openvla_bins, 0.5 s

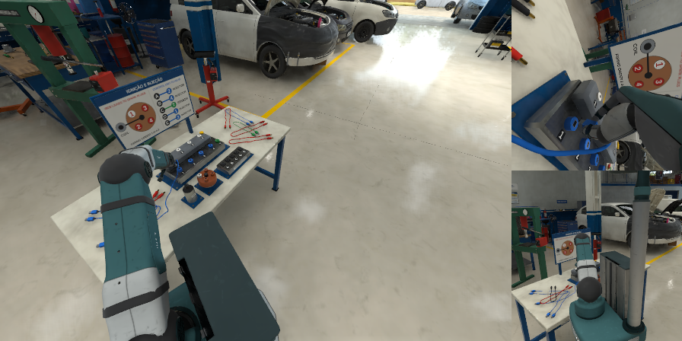R -436 -37 991, 27 23 93, -79 -50 35, 3, tips 21 34 125, 15 60 126, 6 45 62. Base. Head -124 47. Camera 1625, 0 -69 -73

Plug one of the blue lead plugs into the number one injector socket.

128 125 132 130 129 120 0 125 116 134 126 138 134 128 128 128 128 128 128 128 128
